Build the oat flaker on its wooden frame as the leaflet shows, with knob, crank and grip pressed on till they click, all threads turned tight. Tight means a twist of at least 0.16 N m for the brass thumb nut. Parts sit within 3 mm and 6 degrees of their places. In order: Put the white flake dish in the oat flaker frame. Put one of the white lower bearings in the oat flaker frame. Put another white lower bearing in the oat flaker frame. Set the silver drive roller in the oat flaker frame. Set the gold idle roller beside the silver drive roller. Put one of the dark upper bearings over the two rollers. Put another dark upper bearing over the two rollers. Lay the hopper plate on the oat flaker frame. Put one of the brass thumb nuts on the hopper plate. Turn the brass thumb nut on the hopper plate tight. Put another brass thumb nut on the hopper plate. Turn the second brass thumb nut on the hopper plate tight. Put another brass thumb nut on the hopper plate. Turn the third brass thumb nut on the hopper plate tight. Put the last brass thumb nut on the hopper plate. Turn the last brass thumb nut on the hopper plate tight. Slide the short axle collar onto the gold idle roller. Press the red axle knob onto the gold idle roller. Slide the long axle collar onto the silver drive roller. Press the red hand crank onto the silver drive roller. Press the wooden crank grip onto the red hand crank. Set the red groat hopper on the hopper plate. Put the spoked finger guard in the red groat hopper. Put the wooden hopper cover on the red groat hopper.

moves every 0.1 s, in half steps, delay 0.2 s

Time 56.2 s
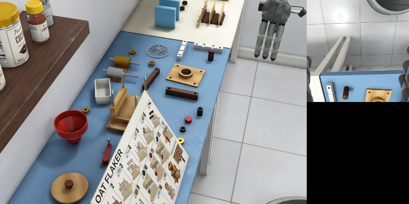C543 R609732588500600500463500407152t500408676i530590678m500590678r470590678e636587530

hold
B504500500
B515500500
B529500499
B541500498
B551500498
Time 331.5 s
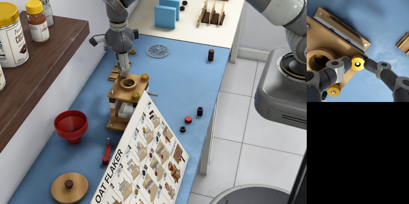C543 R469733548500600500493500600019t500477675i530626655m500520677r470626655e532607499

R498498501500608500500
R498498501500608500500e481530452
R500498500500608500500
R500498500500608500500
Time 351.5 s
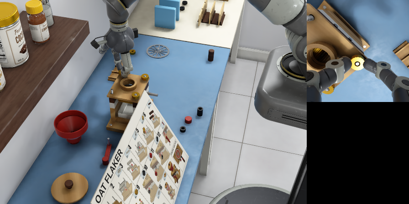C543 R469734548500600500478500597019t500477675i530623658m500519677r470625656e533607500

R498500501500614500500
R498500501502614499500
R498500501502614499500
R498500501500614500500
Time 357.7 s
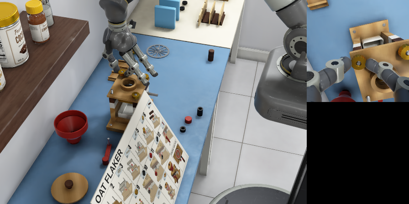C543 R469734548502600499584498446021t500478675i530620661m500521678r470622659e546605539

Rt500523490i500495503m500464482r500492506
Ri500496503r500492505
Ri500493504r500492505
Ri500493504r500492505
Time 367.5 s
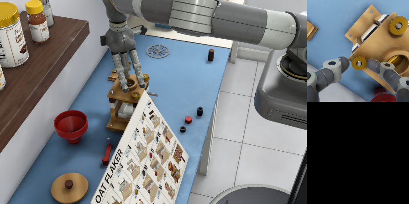C543 R468734548500600499539499408031t500472675i530624657m500526677r470626656e521633472

R502496499
R502492499i500501499m500503501
Rm500503501
Rm500500501
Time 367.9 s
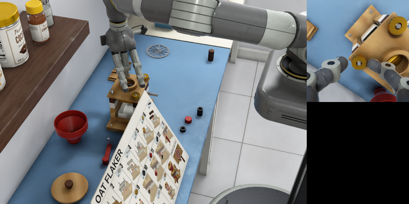C543 R469733548500600499539499408034t500471676i530624657m500528678r470625657e521632472

Rm500499500
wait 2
Rm500499500
R500500500500480500500e500498500
R500500500503444501500
R500500500503418501500
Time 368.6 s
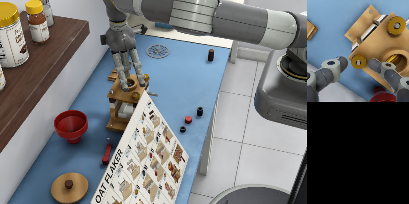C543 R469733548500600499540499409034t500471676i530625657m500527678r470625657e521632472

R500498500501410502500
R500498500500410500500
R500500500500410500500
R500502500500430500500
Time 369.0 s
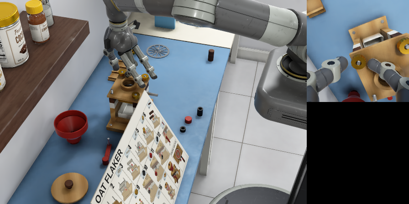C543 R469733548500600500586500449033t500471676i530625657m500527678r470625657e524624477

R501504502500468500500
R500506500
hold
R500500500
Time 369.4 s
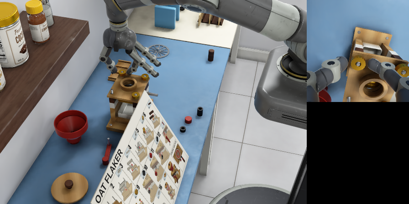C543 R469734548500600500599500487033t500471676i530625657m500527678r470625657e525621480

hold
hold
Rt500506500m500494500
hold
Rt500506500m500494500
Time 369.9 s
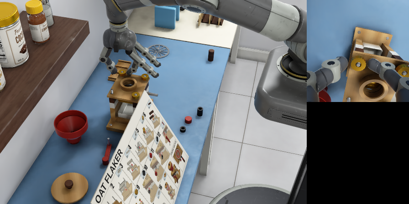C543 R469734548500600500599500487033t500471676i530625657m500527678r470625657e525621480

Rt500506500m500499500
Rt500506500
Rt500504498i500499501m500491497
Rt500512495i500494505m500476491r500496503
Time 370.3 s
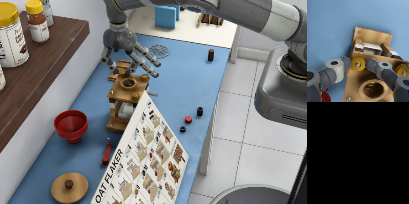C543 R468734548500600500599500487022t500478677i530625657m500523679r470625657e525621480

Rt500521490i500493506m500464483r500493506
Rt500523489i500492506m500462481r500493506
Rt500524489i500492506r500492506
Ri500492506r500492506
Ri500492505r500492506
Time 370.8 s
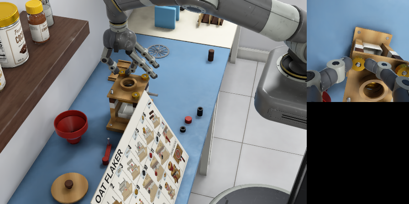C543 R469734548500600500599500487018t500479675i530616664m500521678r470617664e525621480

Ri500492505r500492505
Ri500513490r500510492
Ri500513490r500510492
Ri500513490r500513490
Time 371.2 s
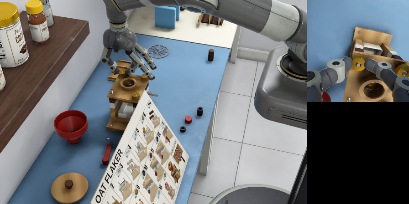C543 R469734548500600500599500487018t500479675i530608669m500521678r470608670e525621480

Ri500507494r500509492
Ri500504497
Ri500503497
hold
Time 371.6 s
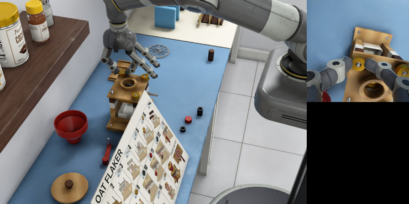C543 R469734548500600500599500487018t500479675i530624657m500521678r470624658e525621480

hold
hold
hold
R500498500500526500500
R500498500500550500500
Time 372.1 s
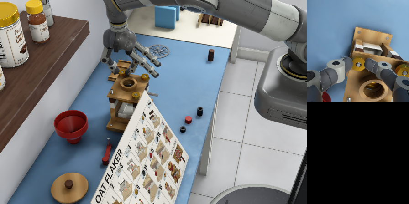C543 R469734548500600500599500487018t500479675i530626655m500521678r470626656e525621480

R500500500501536502500
hold
R500498500500502500500
hold
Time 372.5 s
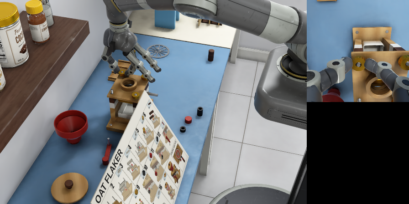C543 R469734548500600500593500464019t500479675i530626655m500521678r470626656e524623477

hold
R500498500500522500500
R500498500500538500500
R499500498500528500500
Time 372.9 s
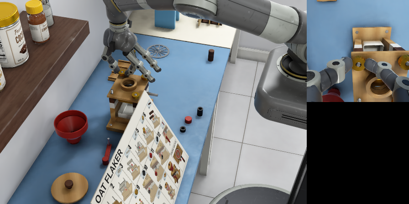C543 R469734548500600500591500458019t500479675i530626655m500521678r470626656e524624477

hold
R497500495
hold
R497500495498502501500
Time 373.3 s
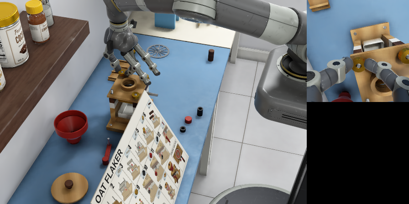C543 R469734549501600501585500447017t500480675i530626655m500521678r470626656e523626476

R497500495498512501500
R497500495500520500500
R496500493500514500500
hold
hold
